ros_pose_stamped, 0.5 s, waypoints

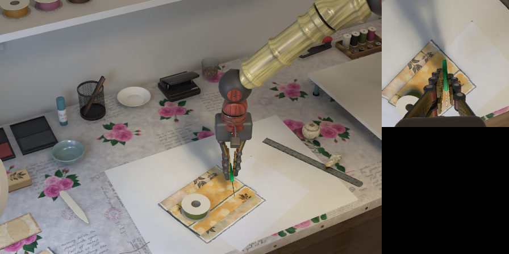R 420 581 818, 0 -1 -100, -42 -91 1, 9. Camera -655 1266 1983, 69 -36 -63, -46 -89 1
pose: {position: {x: 0.4200, y: 0.5806, z: 0.8177}, orientation: {x: 0.977, y: -0.213, z: 0.002, w: 0.006}}
gripper: {position: 0.0092}

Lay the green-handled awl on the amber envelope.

pose: {position: {x: 0.4231, y: 0.5974, z: 0.7749}, orientation: {x: 0.972, y: -0.233, z: 0.002, w: 0.003}}
gripper: {position: 0.0003}
